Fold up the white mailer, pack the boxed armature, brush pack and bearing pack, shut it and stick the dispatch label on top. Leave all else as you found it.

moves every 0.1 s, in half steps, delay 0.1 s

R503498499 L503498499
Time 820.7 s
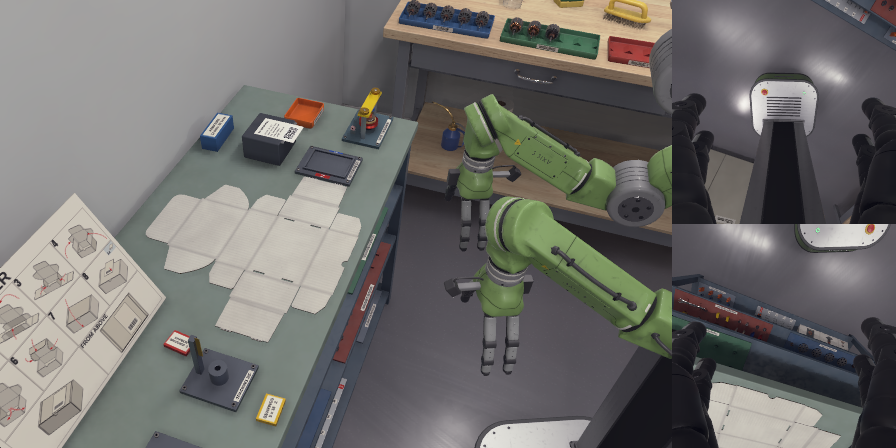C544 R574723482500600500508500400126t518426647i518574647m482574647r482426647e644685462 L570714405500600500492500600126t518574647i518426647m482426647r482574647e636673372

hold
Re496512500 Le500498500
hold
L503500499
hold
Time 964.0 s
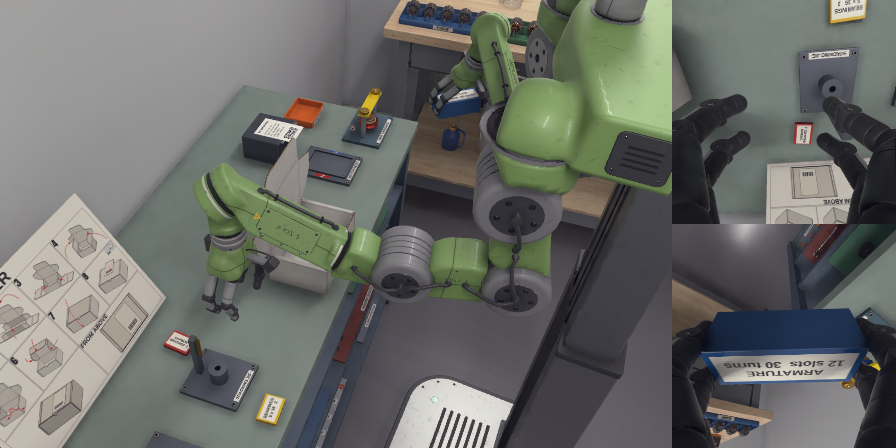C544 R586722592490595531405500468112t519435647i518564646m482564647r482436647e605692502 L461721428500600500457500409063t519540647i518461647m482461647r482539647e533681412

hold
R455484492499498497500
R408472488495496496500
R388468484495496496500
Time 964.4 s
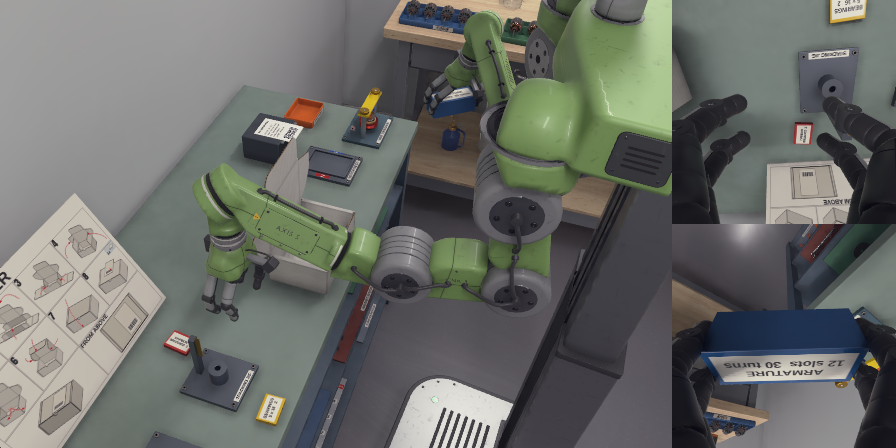C544 R576719590491595529406501467112t519435647i518564646m482564647r482436647e603690505 L460721428500600500458500409063t519540647i518461647m482461647r482539647e533681412

R388470480495494496500e465480537
R385472476494494495500e457484539
R383474471493494497500
R386478466493492497500
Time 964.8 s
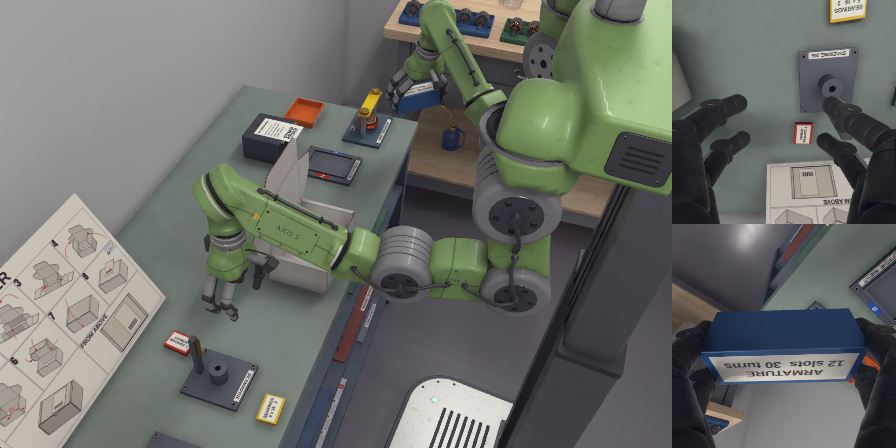C544 R550714586494597525407504463112t519435647i518564646m482564647r482436647e594685512 L460721428500600500457500409063t519540647i518461647m482461647r482539647e533681412

R386478459492492494500
R396482453492492494500
R409486448492492494500
R435490445492492494500t499520503i500456500
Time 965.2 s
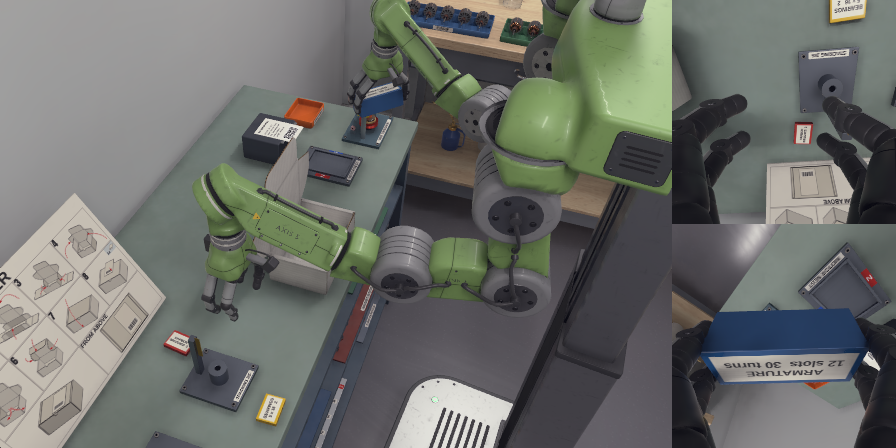C544 R528711576499598519410507458112t519435647i518564646m482564647r482436647e582677516 L460722428500600500458500409063t519540647i518461647m482461647r482539647e533681412

R461494437492490494500e477488492
R490510418495482496500e507518470 Le497498501
R512526395498476499500
R528546367500474500500
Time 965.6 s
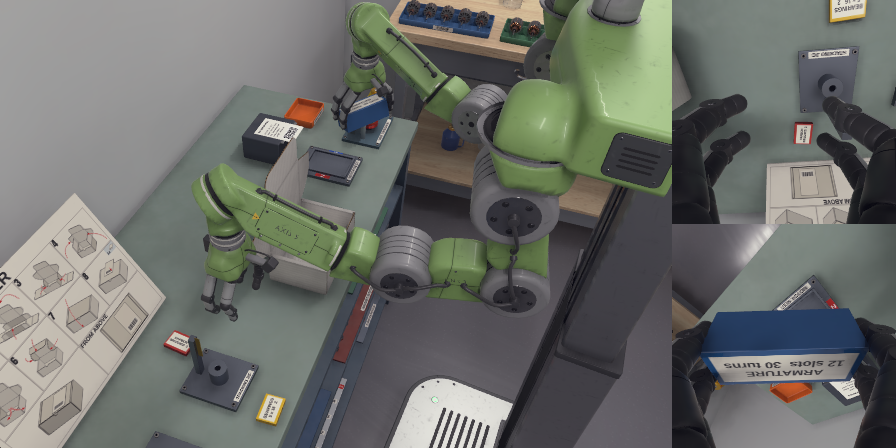C544 R522713562501599516415509449112t519435647i518564647m482564647r482436647e581677513 L460722428500600500457500409063t519540647i518461647m482461647r482539647e533681412

R533558345500474500500
R533564343499474497500
R527558354498474499500
R517544380499472502500
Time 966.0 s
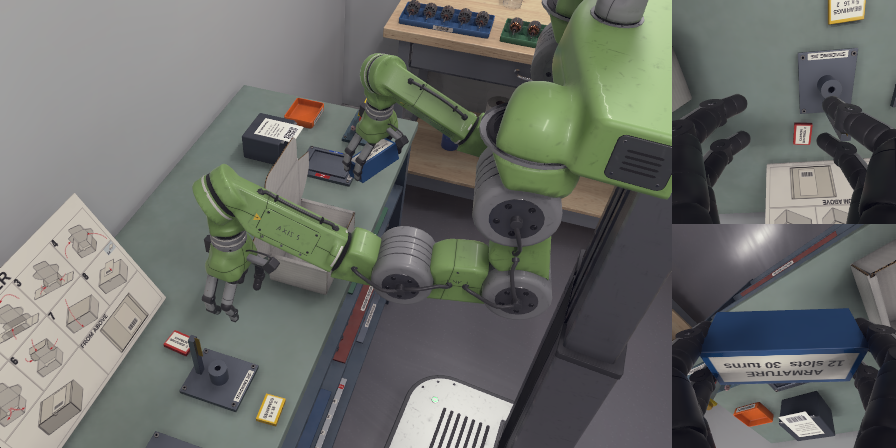C544 R529726525498598517428510432112t519435647i518564647m482564647r482436647e602687496 L460721428500600500458500409063t519540647i518461647m482461647r482539647e533681412

R504528407499472506500
R479516424499472511500
R454510434498470513500
R430506442498472514500
